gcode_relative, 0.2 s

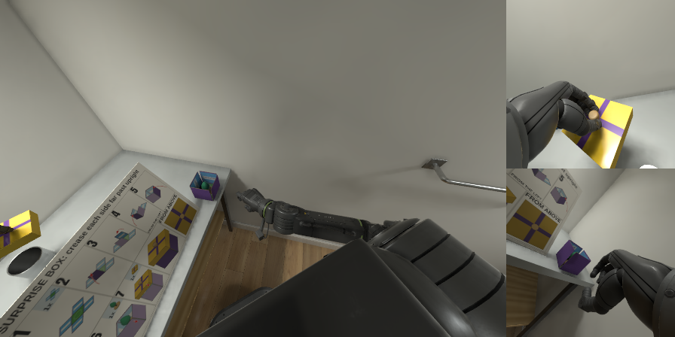R 432 -140 97, 47 17 -87, 81 30 50, 11, tips 14 23 90, 14 56 92, 5 36 62, -8 34 56, -18 33 50. L 572 498 216, 36 -2 -93, -28 -96 -8, 12, tips 13 -26 105, 20 -50 106, 6 -51 105, -8 -34 50, -18 -34 45. Base. Head -26 49. Camera 124 -33 665, 59 -29 -75, -44 -90 0

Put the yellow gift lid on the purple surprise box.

T1 G91 G1 X0.0 Y0.0 Z0.0 A0.0 B0.0 C0.0 S11.2
T2 G91 G1 X8.9 Y-50.3 Z25.7 A0.1 B0.0 C-8.3 S0.0
